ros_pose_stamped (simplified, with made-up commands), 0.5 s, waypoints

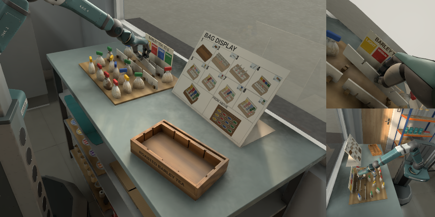R 369 -600 76, 13 -18 -98, 38 -90 22, 0, tips 15 39 124, 21 54 125, 4 53 125. Base. Camera -868 -431 642, 80 -19 -57, -19 -98 5
pose: {position: {x: 0.3688, y: -0.6000, z: 0.0764}, orientation: {x: 0.974, y: 0.198, z: 0.046, w: 0.102}}
gripper: {position: 0.0000}
thumb: {thumb_x: 0.0154, thumb_y: 0.0390, thumb_z: 0.1240}
index: {index_x: 0.0213, index_y: 0.0536, index_z: 0.1251}
middle: {middle_x: 0.0040, middle_y: 0.0528, middle_z: 0.1254}
base: {forward: 0.0000, left: 0.0000, turn_left: 0.000}

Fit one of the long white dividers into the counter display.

pose: {position: {x: 0.3767, y: -0.6014, z: 0.1771}, orientation: {x: 0.970, y: 0.223, z: 0.026, w: 0.089}}
gripper: {position: 0.0005}
thumb: {thumb_x: 0.0161, thumb_y: 0.0449, thumb_z: 0.1222}
index: {index_x: 0.0207, index_y: 0.0503, index_z: 0.1247}
middle: {middle_x: 0.0041, middle_y: 0.0509, middle_z: 0.1245}
